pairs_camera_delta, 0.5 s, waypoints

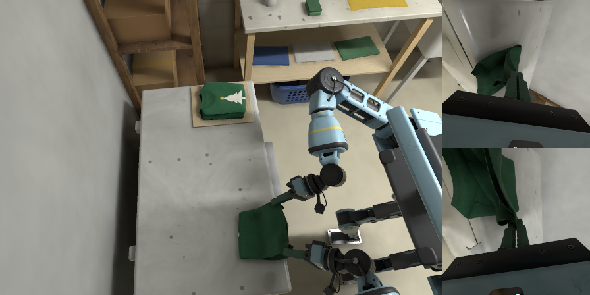R 184 184 1023, -79 46 40, -55 -27 -79, 5. L 208 328 943, -80 6 60, -54 -50 -67, 2. Base. Camera 1940, -3 -48 -88

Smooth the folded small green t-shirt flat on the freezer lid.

R: position x=-17 y=-5 z=-14 rotation rx=+0.1 ry=+0.9 rz=-0.4 grip=+2 | L: position x=-19 y=-5 z=-15 rotation rx=+0.1 ry=+1.0 rz=-0.6 grip=-2
